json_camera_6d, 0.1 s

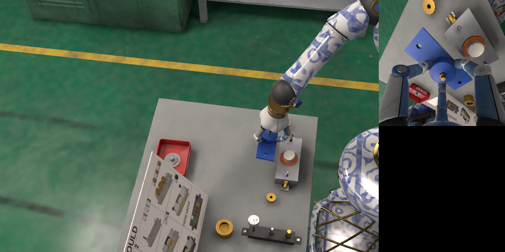R 254 26 1648, -4 48 88, 8 88 -47, 45, tips 0 -29 146, 28 17 146, -25 15 146. Base. Camera 1558, -9 -52 -85
{"arm": {"position": [0.254, 0.026, 1.648], "rotation": [0.996, -0.053, 0.070, 0.080, 0.878, -0.471], "gripper": 0.045, "thumb": [0.000, -0.029, 0.146], "index": [0.028, 0.017, 0.146], "middle": [-0.025, 0.015, 0.146]}, "base": [0.000, 0.000, 0.000]}

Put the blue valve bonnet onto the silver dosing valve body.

{"arm": {"position": [0.293, 0.049, 1.631], "rotation": [0.996, -0.065, 0.053, 0.083, 0.867, -0.492], "gripper": 0.030, "thumb": [0.000, -0.016, 0.141], "index": [0.012, 0.007, 0.140], "middle": [-0.010, 0.006, 0.139]}, "base": [0.000, 0.000, 0.000]}
